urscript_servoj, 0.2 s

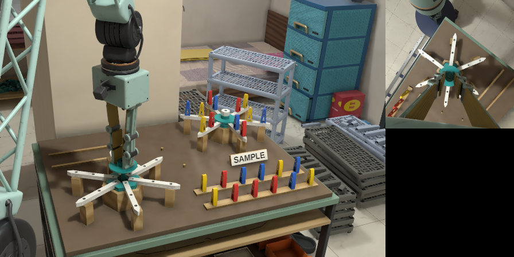R joints 38 20 129 0 30 -156, 459 -340 923, 1 0 -100, 88 47 0, 28. Torso joints 22. Base. Camera -568 -77 1538, 82 -36 -45, -39 -92 5
servoj([0.6704, 0.3546, 2.2561, 0.0011, 0.5247, -2.7282])
rq_move(214)
set_torso([0.022])
set_base([0.000, 0.000, 0.0000])

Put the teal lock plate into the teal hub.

servoj([0.6710, 0.3614, 2.2537, 0.0025, 0.5266, -2.7301])
rq_move(255)
set_base([0.000, 0.000, -0.0001])
